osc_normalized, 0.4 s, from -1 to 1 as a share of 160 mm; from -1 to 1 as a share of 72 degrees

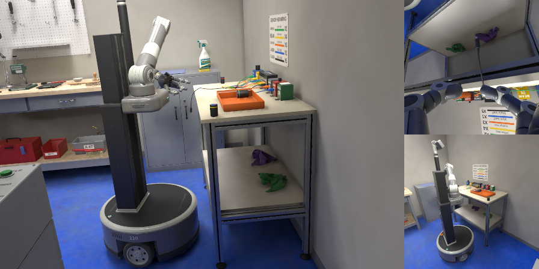R 156 453 866, 78 -20 -59, 34 93 12, 29, tips 0 -27 158, 30 124 157, 0 25 160, -30 125 157. Base. Camera 694 -1805 1274, -17 94 -30, 99 15 -8

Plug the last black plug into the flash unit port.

[0.000, 0.005, -0.464, -0.043, -0.173, 0.301, 0.62, 0.000, 0.000, 0.000, 0.000, 0.000, 0.000, 0.000, 0.000, 0.000, 0.000, 0.000, 0.000, 0.000, 0.000, 0.000]
